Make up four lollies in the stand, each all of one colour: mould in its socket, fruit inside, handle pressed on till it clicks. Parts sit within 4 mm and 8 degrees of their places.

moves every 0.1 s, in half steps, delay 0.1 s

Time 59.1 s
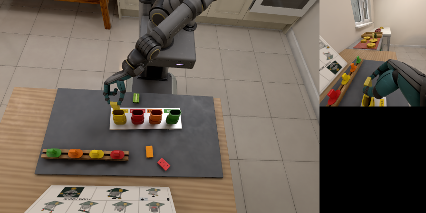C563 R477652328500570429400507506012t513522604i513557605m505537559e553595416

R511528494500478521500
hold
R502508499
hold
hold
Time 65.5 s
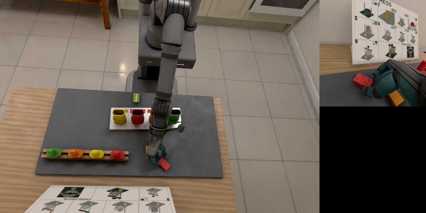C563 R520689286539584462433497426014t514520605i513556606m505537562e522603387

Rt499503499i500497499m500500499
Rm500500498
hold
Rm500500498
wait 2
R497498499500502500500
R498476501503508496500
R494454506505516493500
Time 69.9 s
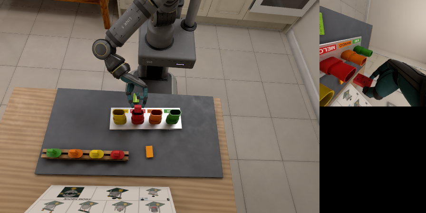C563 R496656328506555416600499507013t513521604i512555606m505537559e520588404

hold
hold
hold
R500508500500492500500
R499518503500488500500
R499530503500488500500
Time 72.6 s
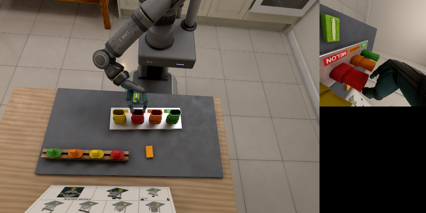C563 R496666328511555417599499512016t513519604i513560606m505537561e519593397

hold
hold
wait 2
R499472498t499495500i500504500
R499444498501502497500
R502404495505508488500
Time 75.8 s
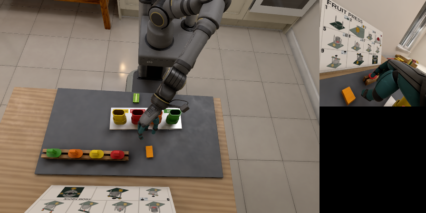C563 R508669302503592460409486462023t512515604i513564605m505537562e560609403

R511602474516568475500
R506606483513552482500
R502594492508534489500
R499576498
R497548499
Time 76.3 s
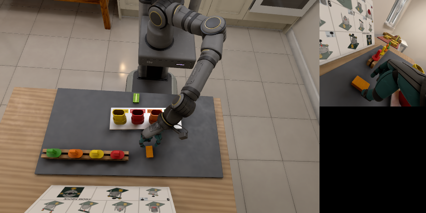C563 R509685299501594466401497488023t512515604i513564605m505537562e562628393

R498526501
hold
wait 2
R497502499t500503500i500498500
Rt500505500i500496500
R496502497500498500500
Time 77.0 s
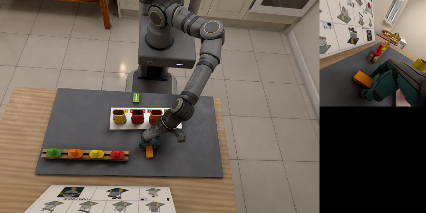C563 R509689299501594466401497489022t513515604i513563605m505537562e562630392

Rt500504500i500497500
Rt500504500i500497500
Ri500497500
Rt500504500i500497500
Rt499504500i500497500
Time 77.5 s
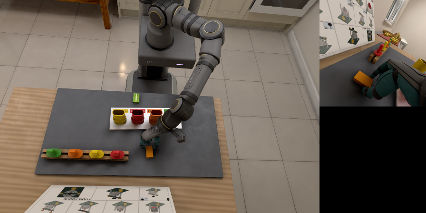C563 R509689299502594466401497488015t513520604i513558605m505537562e562629392

Rt499504500i500497500
Rt499501500i500500501
Rt499502499i500499500m500500499
Rt499504499i500497499m500500498
hold
R498498501m500500498
R498474501500504500500
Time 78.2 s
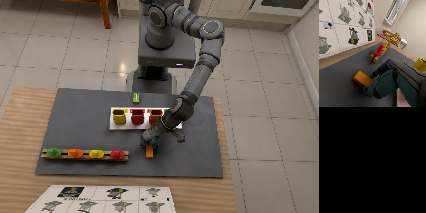C563 R509689299502594466401497488013t513521604i513556605m505537560e562629392

R499446503498510496500
R500414509494526489500t500503500
R501396518488544482500
R503402526484560475500
R503418530480570468500
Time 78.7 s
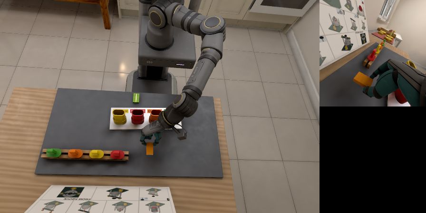C563 R509675301502592461400504506012t512522605i513557605m505537559e561624393

R504438532480576463500
R504452532479578459500
R504460532480578456500
R503466530479576454500e482476496
R503470530480574452500e483476498
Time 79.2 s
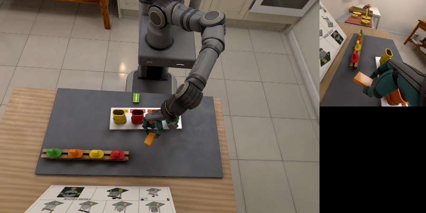C563 R510665306502585447419533550012t512522605i513557605m505537559e559619393

R502474529479572450500e482472501
R502476529480570447500
R502476529479570445500
R502478529480568443500t501503499
R504480528480566440500
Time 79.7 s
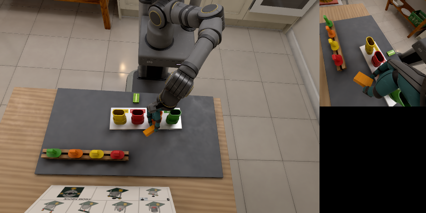C563 R511660312502575434470564571012t513522605i513557605m505537559e555613395

R504480528480564438500
R504480528480562438500
R504482528480560435500e481454527
R504482528479558434500e480454529
R502484529480554431500e476454531
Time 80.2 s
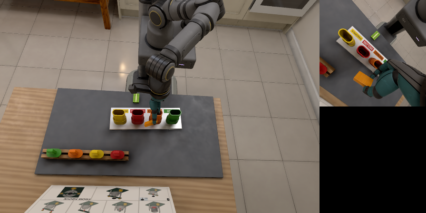C563 R512656316502565424522574564012t513522604i513557605m505537559e552604399

R502484529479552429500
R502484529479552429500
R502486529480550427500
R504486528480548427500
R503488530481544424500e460456538
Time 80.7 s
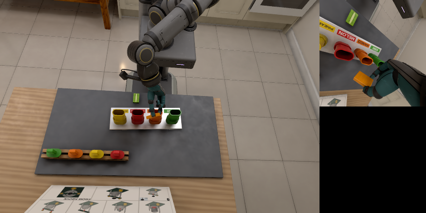C563 R513653321503553415571559539012t513522604i513557605m505537559e546595407

R503490530480542422500e457460538
R504492532480540422500e454462532
R503498530481536424500e450466525
R505508529481532428500e451474515
R502524524484524442500e460490494
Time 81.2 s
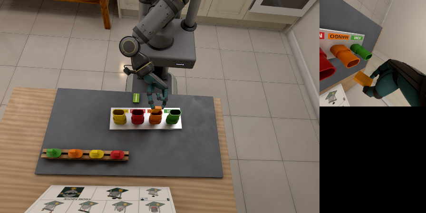C563 R514652327503540408598518511012t513522604i513557605m505537559e537588412

R502534517487518457500e474502478
R500530509
hold
R498510501500502496500
hold
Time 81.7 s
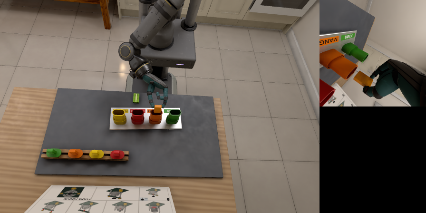C563 R514656329503534406600500503012t513522604i513557605m505537559e534588409

hold
hold
R498500501498494501500
R498502501498490501500
R498508501496486502500
R498518501497486504500
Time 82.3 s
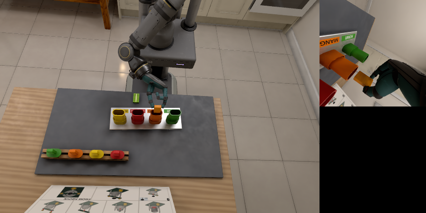C563 R514657329506534406600500506012t513522604i513557605m505537559e533589407

R496528502498488501500
R496538502
R498540501
R500538500
R500532500
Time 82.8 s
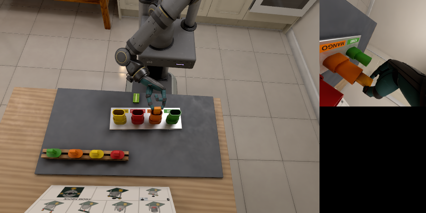C563 R514662329510533406599501511012t513522604i513557605m505537559e533593400

R500524500
R497516499
hold
hold
hold
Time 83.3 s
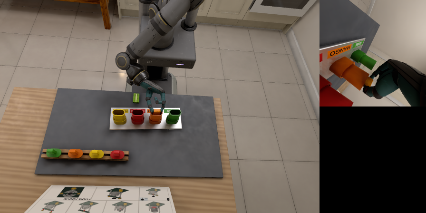C563 R514666329511533406599500511012t513522604i513557605m505537559e533595398

hold
Rt500501500i500499500
Rt500499500i500499500
Ri500501500
Rt500499500i500501500
hold
Ri500501500
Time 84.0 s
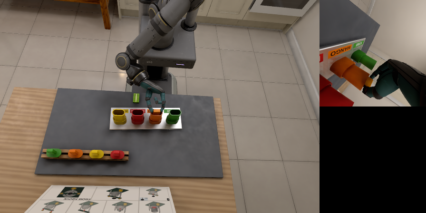C563 R514666329510533406599500511014t513521604i513558605m505537559e533595398

hold
hold
Rt500498500i500502500
Rt500497500m500500501
Rm500500502
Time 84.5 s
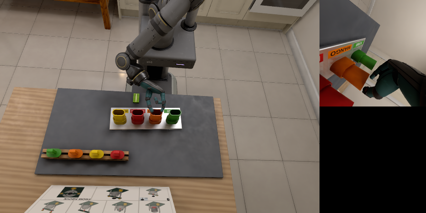C563 R514666329510533406599500511016t513519604i513560605m505537560e533595398

hold
Rm500500502
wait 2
R500478500t500497500i500503500e505490518
R496458502503500501500e505478534
R489450513507502501500
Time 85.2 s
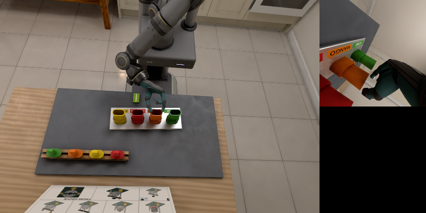C563 R514664330510533406599500511021t513516604i513563605m505537562e533594400

R479458528513502502500
R464484547523504501500t500499500
R454510562532506500500
R446532571538506499500e493496499
R443546575543508499500e496506484
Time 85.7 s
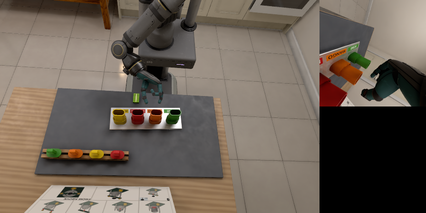C563 R508662338508547412600500509023t513515604i513564605m505537562e532589406

R443556575544508501500
R443562575544508501500
R444570572541508500500
R446578568538506499500
R458584555531504499500e474544437
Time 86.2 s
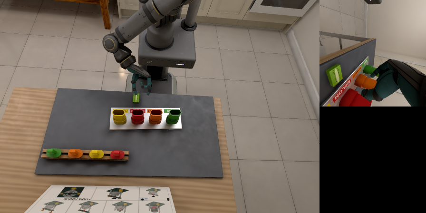C563 R497674352504568427600498503023t513515604i513564605m505537562e529593399

R469584542522504499500e475548438
R481574524513502499500e480544447
R491562512507502501500e484536459
R496540505
hold
